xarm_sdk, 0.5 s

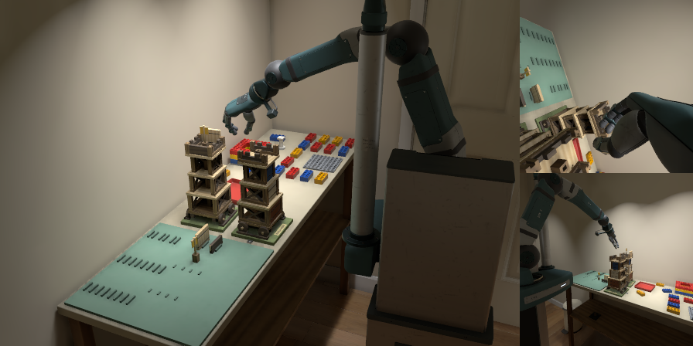R 217 588 349, 39 14 -91, -22 97 6, 18, tips 15 30 124, 21 64 125, 4 64 125. Base. Camera -1140 -4 931, 84 33 -44, 35 -94 -3
arm.set_servo_cartesian([217.3, 588.2, 349.5, 176.5, 24.1, -168.9])
arm.set_gripper_position(164)
arm.move_thumb(14.8, 30.2, 124.3)
arm.move_index(21.2, 63.5, 125.1)
arm.move_middle(4.3, 63.8, 125.4)
base.move(0.0, 0.0, 0.0)

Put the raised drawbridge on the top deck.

arm.set_servo_cartesian([218.1, 588.3, 349.3, 176.5, 24.1, -168.9])
arm.move_thumb(14.7, 30.3, 124.3)
arm.move_index(21.2, 63.5, 125.2)
arm.move_middle(4.3, 64.6, 125.6)
base.move(-117.4, 2.8, -2.8)
